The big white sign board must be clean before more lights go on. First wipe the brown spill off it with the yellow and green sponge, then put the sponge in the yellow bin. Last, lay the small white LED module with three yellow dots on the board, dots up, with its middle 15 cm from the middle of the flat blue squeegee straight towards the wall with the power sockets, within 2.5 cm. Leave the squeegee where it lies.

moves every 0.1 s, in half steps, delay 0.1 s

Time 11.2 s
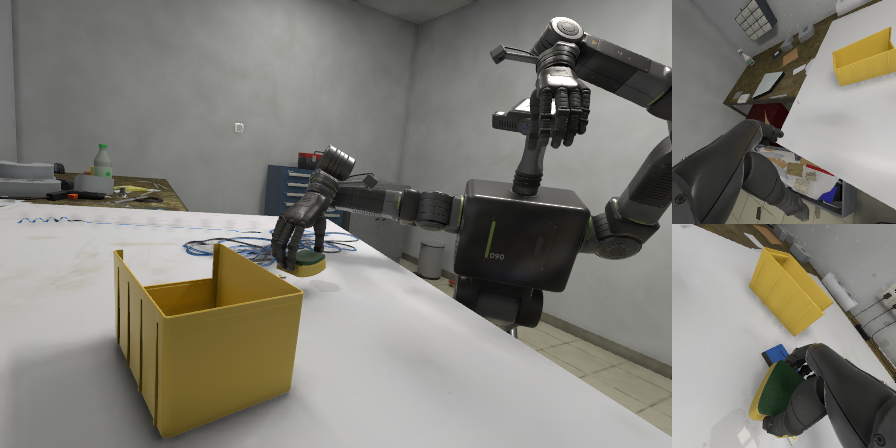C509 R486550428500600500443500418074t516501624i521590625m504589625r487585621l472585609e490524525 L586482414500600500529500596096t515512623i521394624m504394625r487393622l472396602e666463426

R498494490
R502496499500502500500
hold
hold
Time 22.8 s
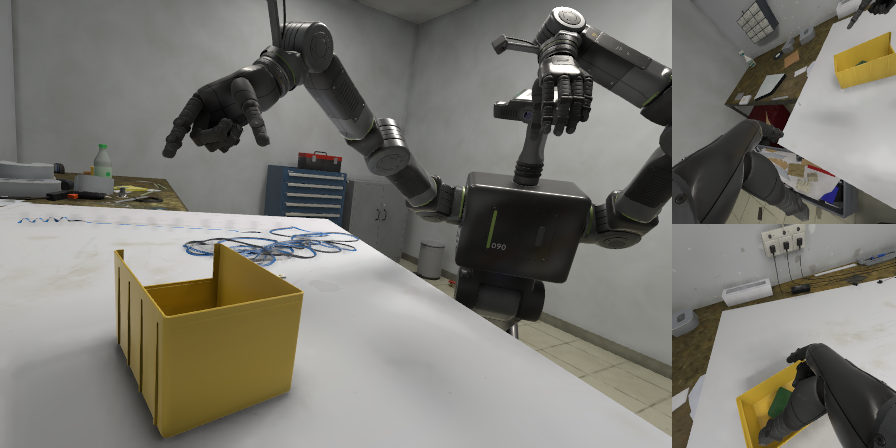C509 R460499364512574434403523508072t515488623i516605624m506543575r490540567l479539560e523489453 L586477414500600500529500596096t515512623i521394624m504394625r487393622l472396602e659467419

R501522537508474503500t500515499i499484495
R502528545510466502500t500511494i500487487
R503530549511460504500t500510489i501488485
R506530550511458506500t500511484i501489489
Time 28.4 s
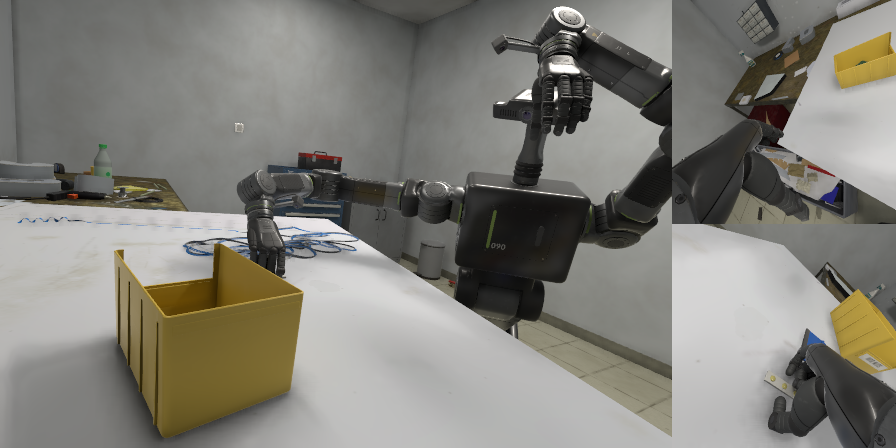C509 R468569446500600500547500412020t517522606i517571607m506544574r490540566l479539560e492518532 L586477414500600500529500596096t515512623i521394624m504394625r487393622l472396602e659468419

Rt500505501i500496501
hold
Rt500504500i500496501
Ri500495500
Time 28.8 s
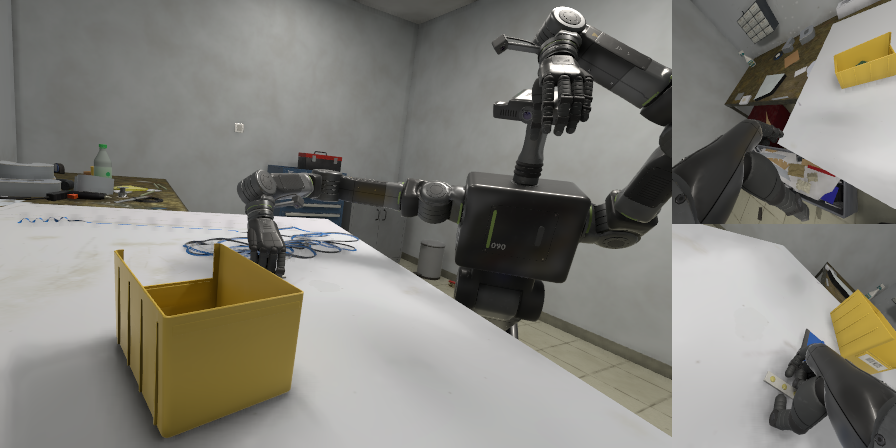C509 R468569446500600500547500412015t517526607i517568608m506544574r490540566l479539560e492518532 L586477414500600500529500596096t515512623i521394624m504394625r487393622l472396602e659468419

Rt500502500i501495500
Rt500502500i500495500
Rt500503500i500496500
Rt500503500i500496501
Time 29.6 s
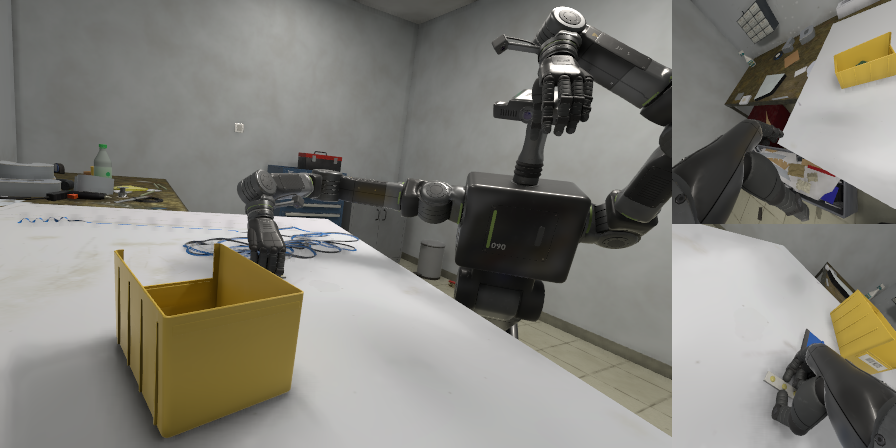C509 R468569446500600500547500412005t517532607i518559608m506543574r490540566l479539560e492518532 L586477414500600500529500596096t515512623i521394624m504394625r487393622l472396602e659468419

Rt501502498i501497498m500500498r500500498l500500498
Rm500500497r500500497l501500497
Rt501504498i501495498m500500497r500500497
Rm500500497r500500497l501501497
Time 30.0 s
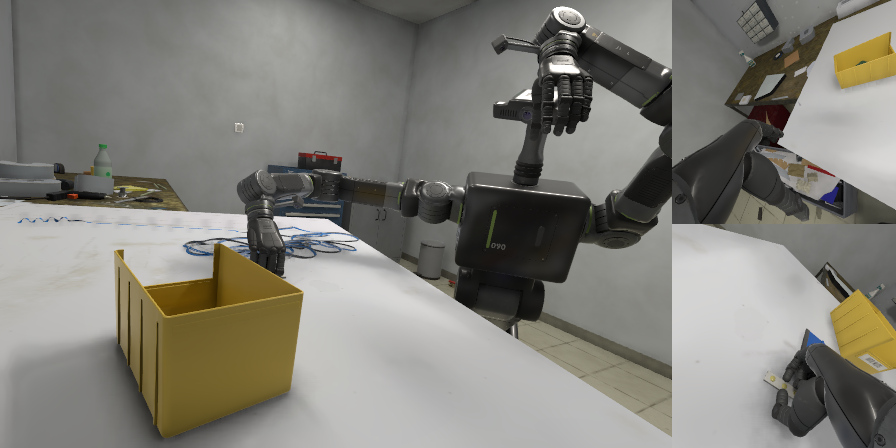C509 R468569446500600500547500412004t518533606i519560608m506544572r490540564l479539558e492518532 L586477414500600500529500596096t515512623i521394624m504394625r487393622l472396602e659468419

Rt500504498i501494497m500500497r500500497
Rt500505498i501493497m500500497r500500497l500500498
Ri501492497m500500497r500500497l500500498
R503498503
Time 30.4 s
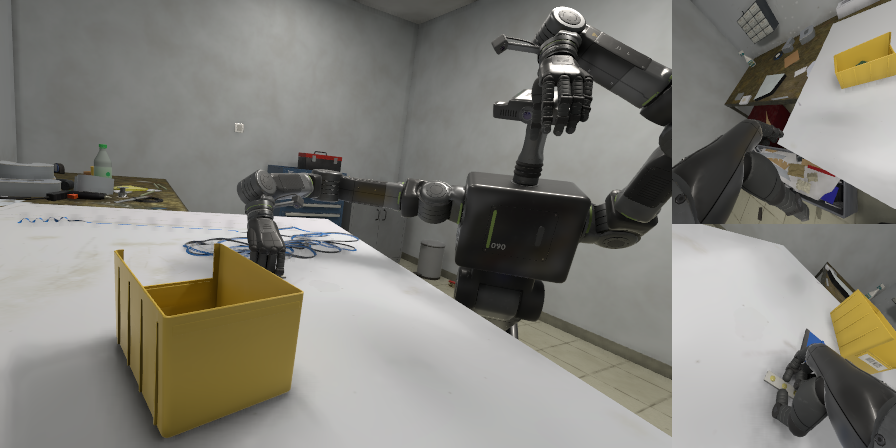C509 R468569446500600500547500412004t518533606i518560608m506544568r490540561l479540555e492518532 L586477414500600500529500596096t515512623i521394624m504394625r487393622l472396602e659468419

R503488501t500506497m500500497r500501497l500501498
R501474502
R500456500
R498444496500504500500t501506497m500501498r500501499l500501498
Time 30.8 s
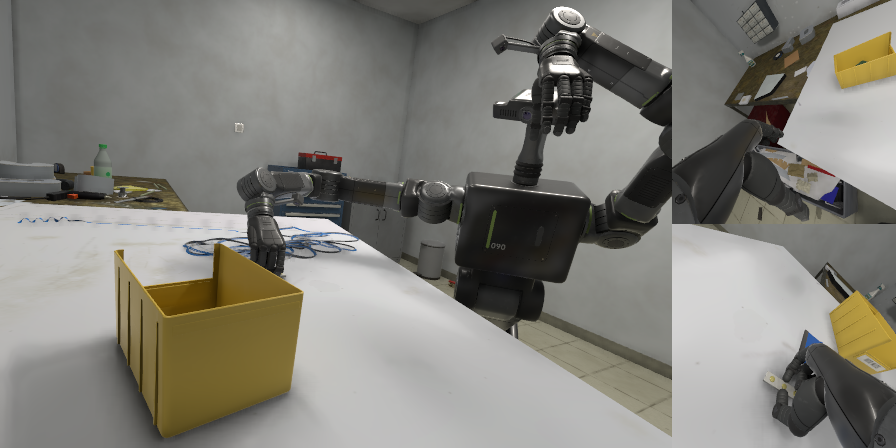C509 R468567446500600500548500412004t517533606i518559609m506544565r490541558l478541553e492518532 L585477414500600500529500596096t515512623i521394624m504394625r487393622l472396602e659468419

R493448483500512500500
R485460470500520500500
R474478455500528500500r500501499
R467490444501534502500
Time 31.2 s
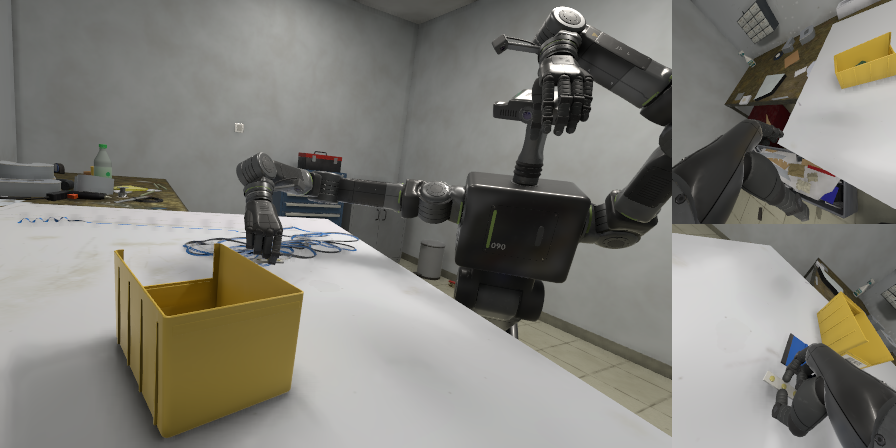C509 R466559442500600500540500408004t518533607i518559608m506545563r490542557l478542551e492520530 L586477414500600500529500596096t515512623i521394624m504394625r487393622l472396602e659467419

R464498437501538502500
R463500435499540503500
R463500433498542501500e496524441
R461500434498542501500e497518438
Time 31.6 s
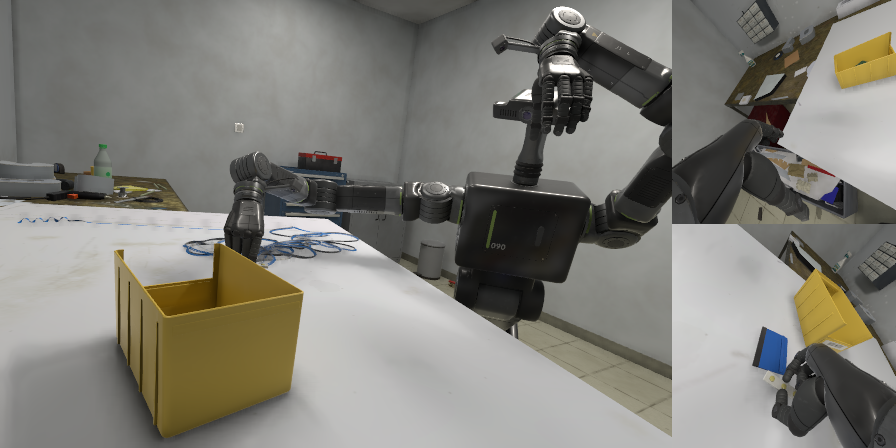C509 R459559431500600500517500401004t518533607i518559608m506545563r490542556l478542551e490527520 L586477414500600500529500596096t515512623i521394624m504394625r487393622l472396602e659468419

R461500434501542502500
R462502436501540502500
R463502433499540503500
R462502436499542503500
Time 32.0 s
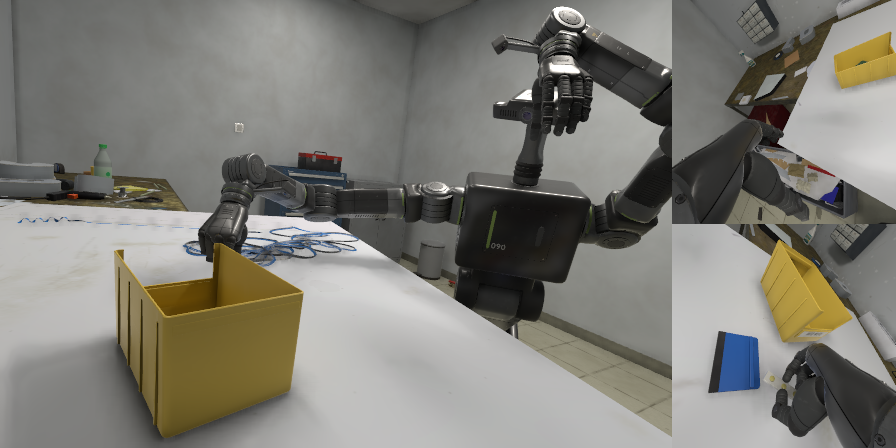C509 R451559418501600501490501400004t518533607i518559608m506545563r490542556l478542551e490530507 L586477414500600500529500596096t515512623i521394624m504394625r487393622l472396602e659468419

R462502436499542503500
R462502436499542503500
R464502437499538503500
R467500443501536502500
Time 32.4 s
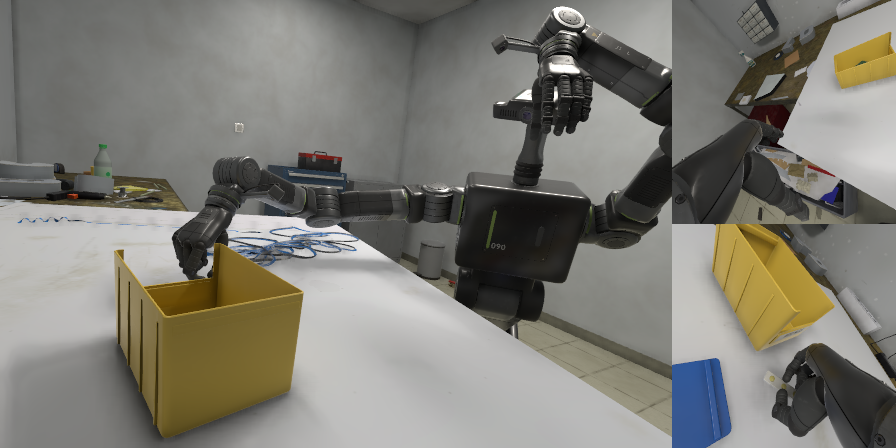C509 R444560406501600500464500407004t518533607i518559608m506545563r490542556l478542551e492531493 L586477414500600500529500596096t515512623i521394624m504394625r487393622l472396602e659467419

R473500453501530502500
R482498468501522502500
R491498484
R496496495499504503500
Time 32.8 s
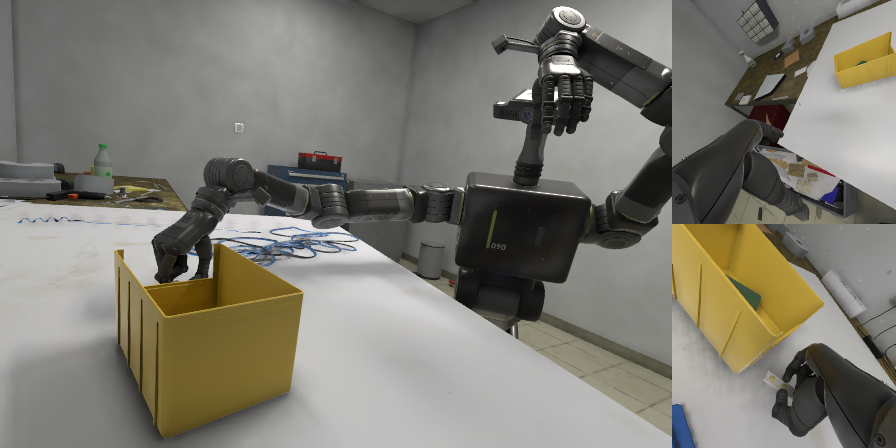C509 R439561397501600501448501414004t518533607i518559608m506545563r490542556l478542551e496528480 L586477414500600500529500596096t515512623i521394624m504394625r487393622l472396602e659467419

hold
hold
hold
R503512503t500506497i502492495r499501500
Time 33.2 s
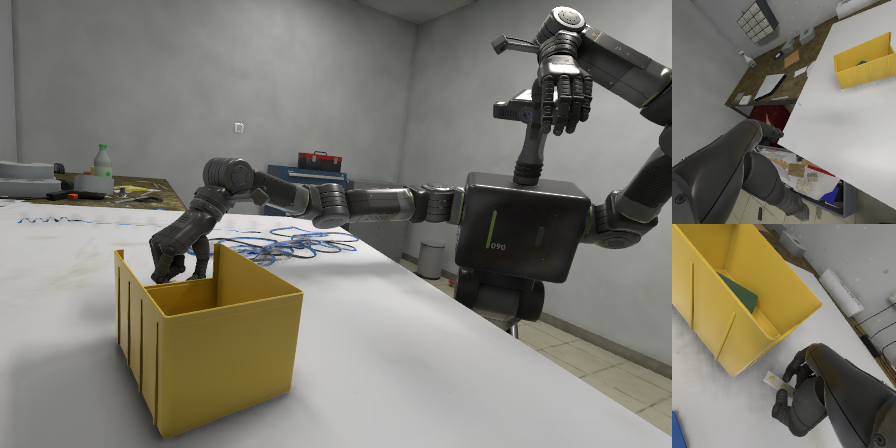C509 R438561397500600500448500415004t518533607i518559608m506545563r490542556l478542551e496528479 L586477414500600500529500596096t515512623i521394624m504394625r487393622l472396602e659467419

R503524503
R503532503
R503526501
R503522501
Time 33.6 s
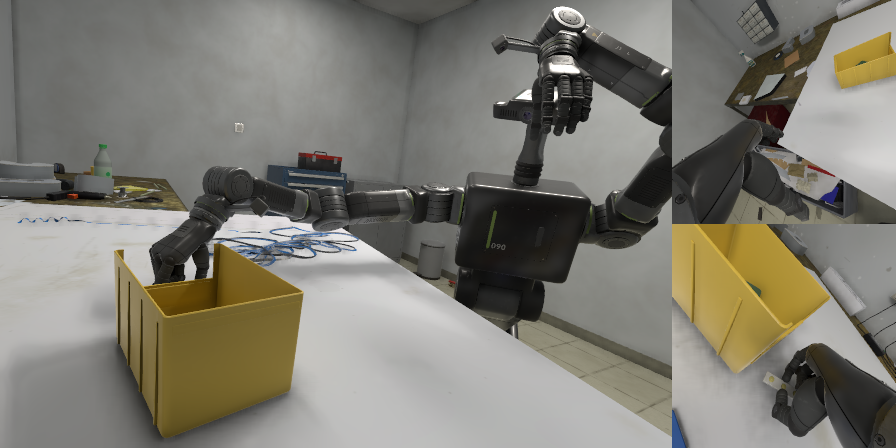C509 R438566397500600500448500415004t518533607i519559608m506545563r490543556l478542551e496530479 L586477414500600500529500596096t515512623i521394624m504394625r487393622l472396602e659467419

R503518503
R505510502
hold
hold
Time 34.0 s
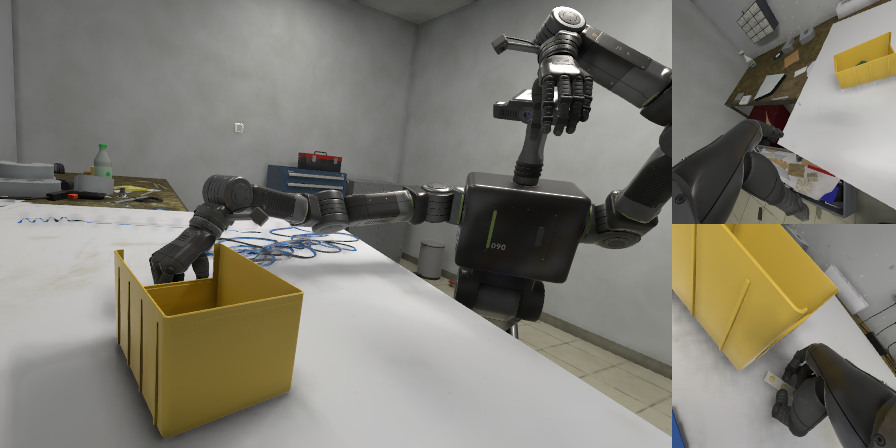C509 R438569397500600500448500415004t518533607i519559608m506545563r490543556l478542551e496532480 L586477414500600500529500596096t515512623i521394624m504394625r487393622l472396602e659467419

Rt500504498i501494497
Rt500501499i500498499
Rt500499500i500501500
R503498501t500498500
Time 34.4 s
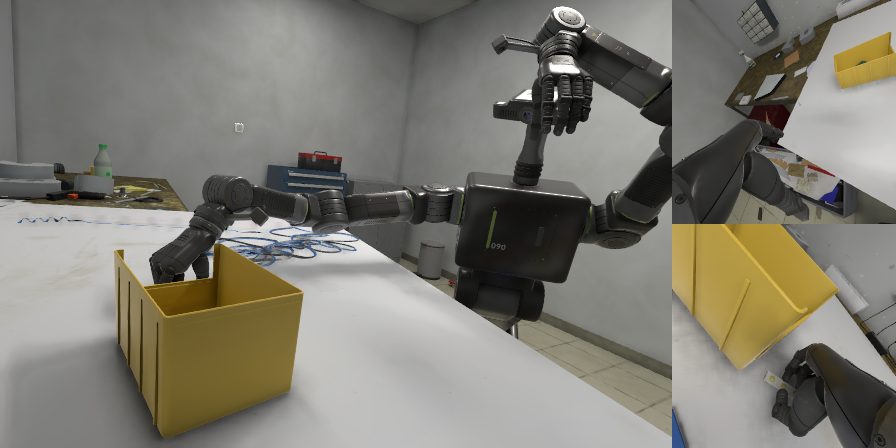C509 R438569397500600500448500415004t518533606i519559608m506545563r490543556l478542551e496532480 L586477414500600500529500596096t515512623i521394624m504394625r487393622l472396602e659467419

Rt500497501i500502500
Rt500497500i500503500
Rt500495501i499507500m500500502r500499501l500499501
Rt500497500i499507500m500499506r500500503
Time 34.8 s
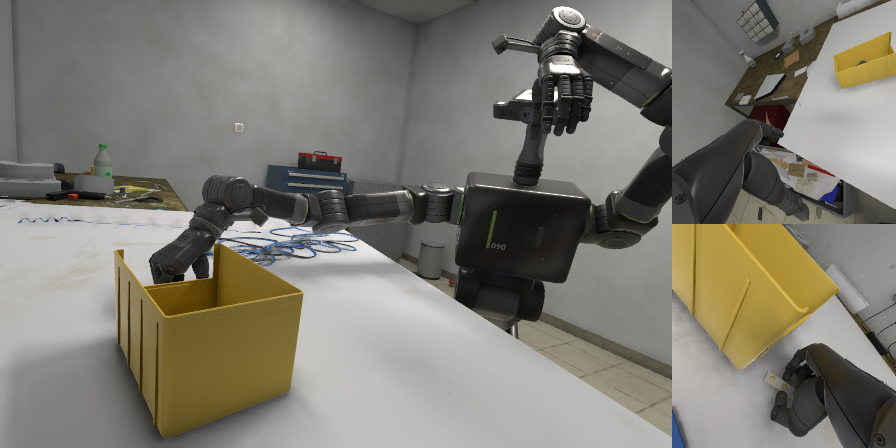C509 R438569397500600500448500415009t518529607i519562608m506545563r490543556l478542551e496532480 L586477414500600500529500596096t515512623i521394624m504394625r487393622l472396602e659467419

Ri498506500m500498507r500500504l501498505
Rm500499507r500499503l501499504
R503494503t499498499i498505499m500500505r501497504
R503478503r500498504l501499503
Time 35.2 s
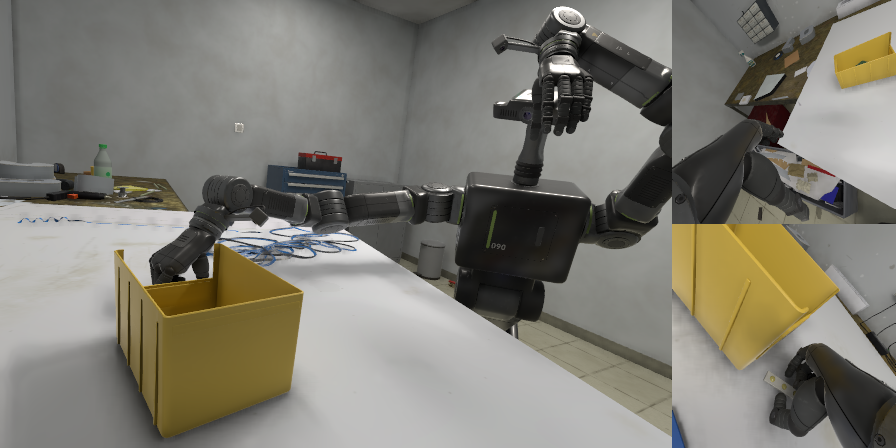C509 R438569397500600500448500415014t518527607i517569608m506543571r490542560l478540555e496532480 L586477414500600500529500596096t515512623i521394624m504394625r487393622l472396602e659467419

R503458503t499497500r500499505
R504430509t499493501i499505500m500500501r500500502l501499503
R504412520t498488505i498509505r500500502l500500502
R505400537t498486511i499510510e487460525
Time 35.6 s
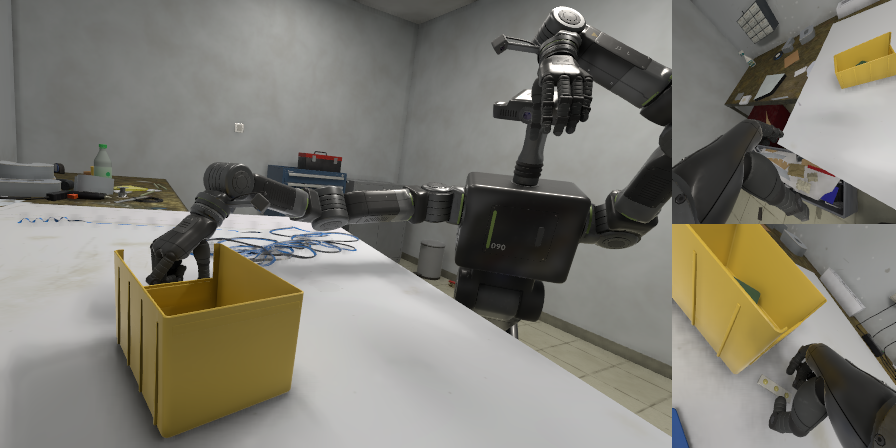C509 R438561398500600500448500415023t516521607i516575607m506543574r490540565l479538558e496529480 L586477414500600500529500596096t515512623i521394624m504394625r487393622l472396602e659467419

R506400550t498490509
R506406554i500504505
R506416550t499498501
R506432539t500499500
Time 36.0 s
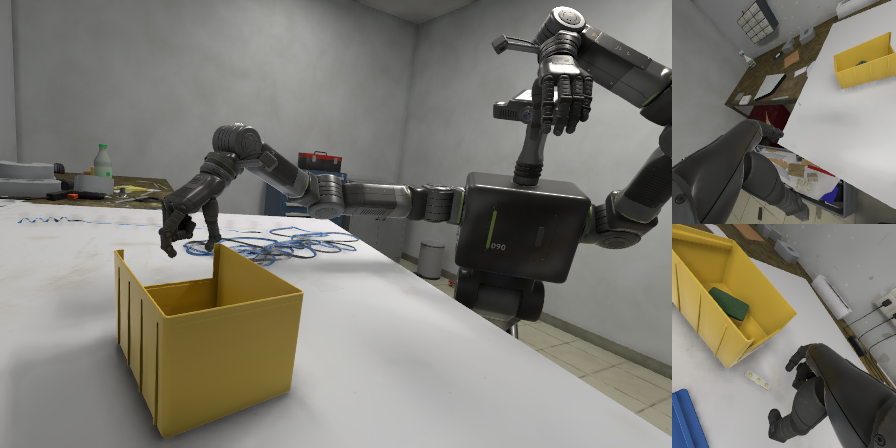C509 R439543406500600500448500415040t514509617i515585617m506543574r490540566l479539559e493523486 L586477414500600500529500596096t515512623i521394624m504394625r487393622l472396602e659467419

R506450528t501500500
R504472515
hold
hold
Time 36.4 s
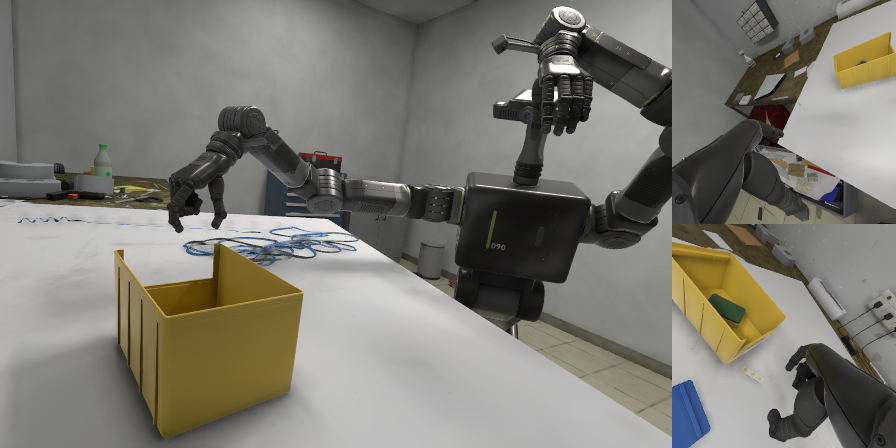C509 R439535411500600500448500415041t515509617i515585618m506543574r490540566l479539559e492520489 L586477414500600500529500596096t515512623i521394624m504394625r487393622l472396602e659468419

hold
hold
hold
hold
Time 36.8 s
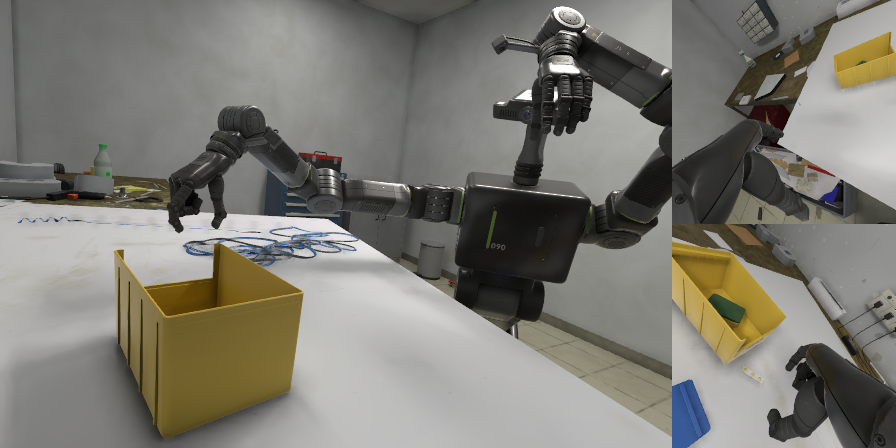C509 R439535411500600500448500415041t515509617i515585618m506543574r490540566l479539559e492520489 L586477414500600500529500596096t515512623i521394624m504394625r487393622l472396602e659468419

hold
hold
hold
hold
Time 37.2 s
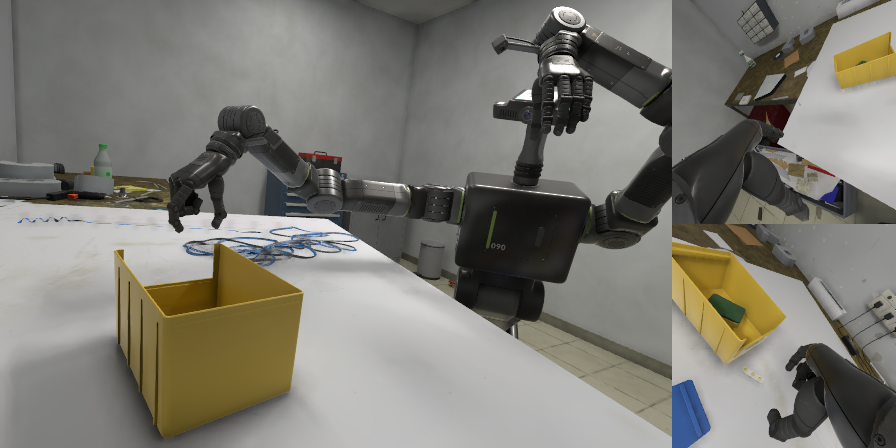C509 R439535411500600500448500415041t515509617i515585618m506543574r490540566l479539559e492520489 L586477414500600500529500596096t515512623i521394624m504394625r487393622l472396602e659468419

hold
hold
hold
hold
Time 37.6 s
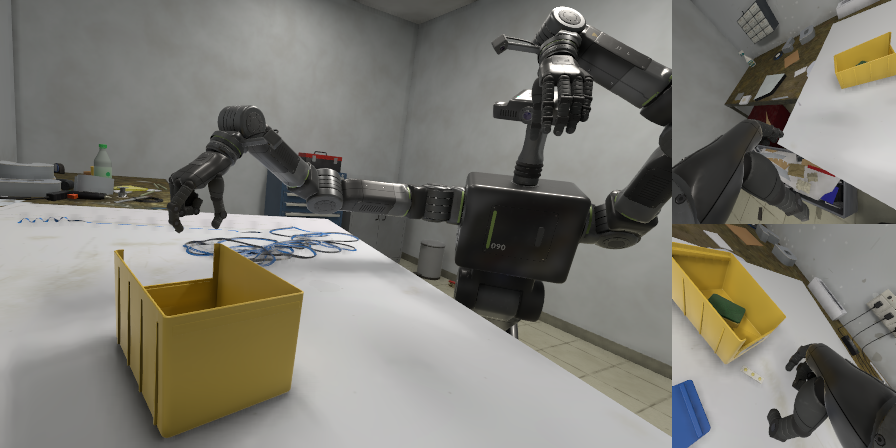C509 R439535411500600500448500415041t515509617i515585618m506543574r490540566l479539559e492520489 L586477414500600500529500596096t515512623i521394624m504394625r487393622l472396602e659468419

hold
hold
hold
hold
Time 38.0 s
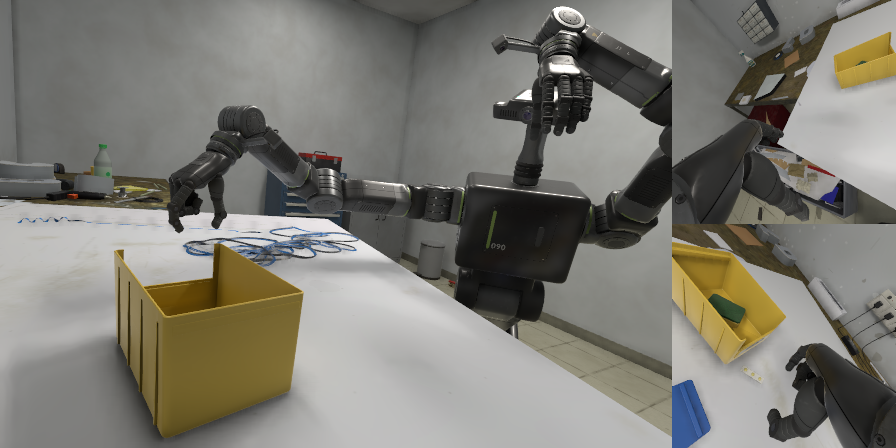C509 R439535411500600500448500415041t515509617i515585618m506543574r490540566l479539559e492520489 L586477414500600500529500596096t515512623i521394624m504394625r487393622l472396602e659468419

done
